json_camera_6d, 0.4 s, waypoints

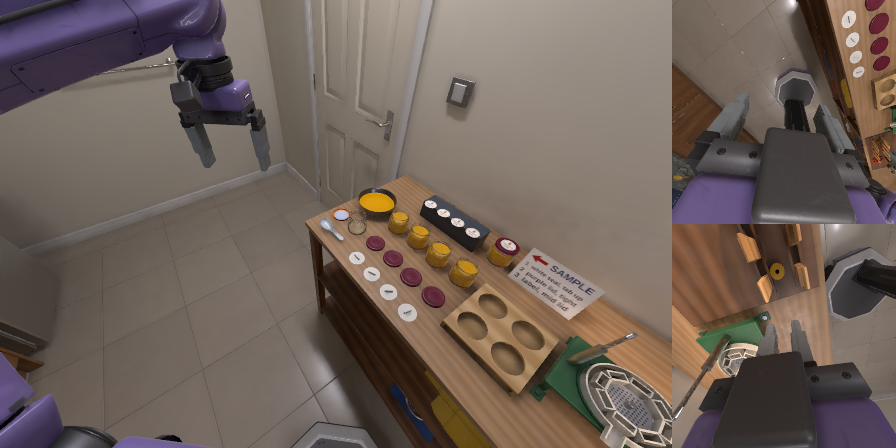R 574 470 300, 0 69 72, -89 33 -31, 22. L -178 -114 431, 0 70 71, 99 8 -8, 94. Base. Camera 708, 0 -70 -71
{"right": {"position": [0.574, 0.470, 0.300], "rotation": [0.456, 0.640, -0.619, -0.890, 0.330, -0.315], "gripper": 0.022}, "left": {"position": [-0.178, -0.114, 0.431], "rotation": [0.109, -0.705, 0.700, 0.994, 0.077, -0.077], "gripper": 0.094}, "base": [0.000, 0.000, 0.000]}

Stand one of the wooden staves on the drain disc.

{"right": {"position": [0.556, 0.542, 0.284], "rotation": [0.554, 0.597, -0.581, -0.833, 0.391, -0.392], "gripper": 0.022}, "left": {"position": [-0.178, -0.114, 0.431], "rotation": [0.109, -0.706, 0.700, 0.994, 0.077, -0.077], "gripper": 0.094}, "base": [0.000, 0.000, 0.000]}
